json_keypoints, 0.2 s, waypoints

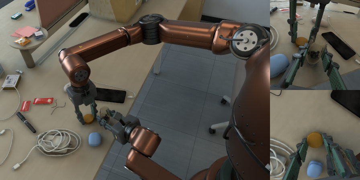R 579 -467 25, 0 0 -100, -97 -23 0, 43. L 515 -423 44, 28 -86 -42, -95 -31 0, 39. Camera 633 144 813, -27 -62 -73, -92 40 0
{"right": {"points": [579.2, -467.1, 144.7, 610.1, -459.3, 24.8, 548.4, -474.1, 24.7]}, "left": {"points": [481.7, -319.8, 95.3, 487.1, -432.2, 44.4, 543.0, -414.2, 44.3]}}

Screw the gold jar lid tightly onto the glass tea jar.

{"right": {"points": [579.0, -467.3, 149.7, 605.4, -460.5, 29.7, 552.5, -473.1, 29.7]}, "left": {"points": [481.9, -320.2, 94.7, 491.8, -431.3, 43.9, 539.0, -416.0, 43.9]}}
